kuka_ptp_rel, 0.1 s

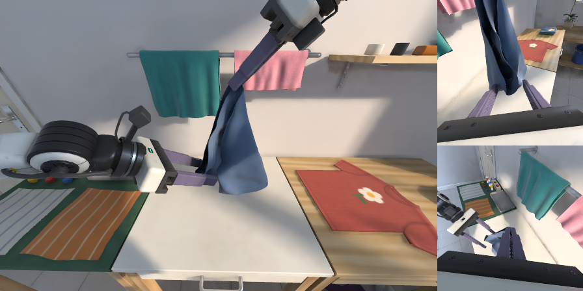R joints 121 35 -78 88 -68 76 7, 508 -40 1253, 39 56 -73, 82 -58 0, 3. L joints 106 58 -97 132 -100 39 27, 445 38 1046, 44 -68 -59, -84 -55 0, 70. Torso joints 324. Base. Head 0 33. Camera 159 0 1313, 84 0 -55, 0 -100 0

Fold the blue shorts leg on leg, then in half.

R: GRIP(2.1)
L: PTP_REL {A1 -0.14, A2 -0.26, A3 -0.04, A4 -0.15, A5 -0.29, A6 -0.06, A7 0.20}
